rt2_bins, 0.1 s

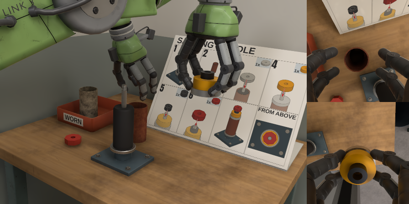R 542 -340 1094, 0 0 -100, -29 -96 0, 36, tips 19 -26 146, 18 27 146, -18 25 145, -18 -26 146. L 696 -114 1008, 31 -15 -94, -45 -89 0, 62, tips 18 39 146, 18 -39 146, -18 -39 146, -18 39 147. Camera -69 -513 1268, 86 40 -32, 43 -90 5

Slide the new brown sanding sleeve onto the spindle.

0 128 128 128 128 128 128 212 128 128 128 128 128 128 128 128 128 128 128 128 128 128 118 127 128 128 130 128 128 128 128 128 128 128 128 128 128 128 128
